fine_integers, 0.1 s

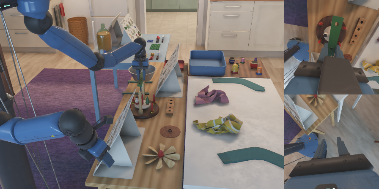R 614 91 354, -4 43 -90, 100 7 0, 35. L 75 803 237, -5 6 -100, 81 59 0, 25. Base. Camera 1248 -342 999, -63 62 -47, 71 70 -4
61410,9139,35366,-18901,-20350,-4298,3542,7469,80330,23693,-13910,-27324,-533,2538,0,0,0

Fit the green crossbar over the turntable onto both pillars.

61409,9167,35361,-18902,-20353,-4301,3542,7387,80325,23055,-13928,-27373,-495,1553,1,15,1
